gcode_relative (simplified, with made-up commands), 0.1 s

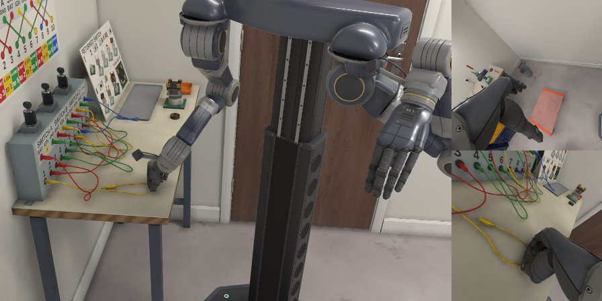R 154 -351 -4, 17 -13 -98, -60 -80 0, 0, tips 18 42 107, 19 52 109, 7 44 74, -10 41 66, -22 39 59. L 265 368 405, 0 0 -100, -100 0 0, 96, tips 15 12 123, 21 -106 124, 4 -106 125, -13 -107 122, -28 -104 102. Base. Camera 1074 550 885, -72 -48 -50, -58 81 5

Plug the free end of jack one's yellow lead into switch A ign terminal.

T1 G91 G1 X-10.3 Y1.6 Z0.1
T1 M100 (index) -0.2 1.0 -0.4
